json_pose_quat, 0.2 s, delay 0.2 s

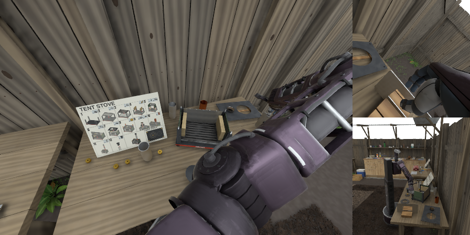R -11 -735 934, -6 -14 -99, -35 -92 15, 22, tips 13 22 104, 20 57 105, 5 57 105, -8 34 55, -18 33 50. Base. Head -51 46. Camera 99 -66 1373, 44 -54 -72, -78 -63 0
{"arm": {"position": [-0.011, -0.735, 0.934], "rotation": [0.076, 0.981, -0.179, -0.015], "gripper": 0.022, "thumb": [0.013, 0.022, 0.104], "index": [0.020, 0.057, 0.105], "middle": [0.005, 0.057, 0.105], "ring": [-0.008, 0.034, 0.055], "little": [-0.018, 0.033, 0.050]}, "base": [0.000, 0.000, 0.000], "head": [-0.893, 0.801]}

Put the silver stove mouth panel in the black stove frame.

{"arm": {"position": [-0.094, -0.773, 0.907], "rotation": [0.076, 0.959, -0.274, -0.023], "little": [-0.017, 0.033, 0.050]}}
